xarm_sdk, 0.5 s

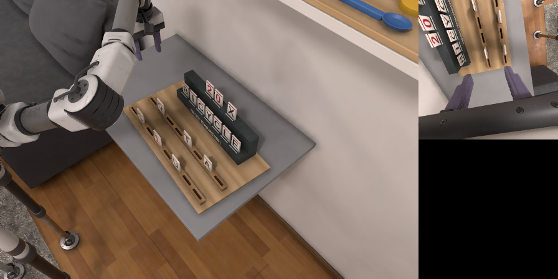R 701 46 340, 1 -1 -100, -100 -4 -1, 55. Base. Camera 422 -733 987, 32 50 -81, 84 -54 0
arm.set_servo_cartesian([700.9, 45.7, 340.4, -179.4, -0.5, -87.5])
arm.set_gripper_position(422)
base.move(0.0, 0.0, 0.0)

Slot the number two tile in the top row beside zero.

arm.set_servo_cartesian([671.1, 57.1, 358.2, -179.8, -0.3, -87.5])
base.move(0.1, -0.1, 0.0)
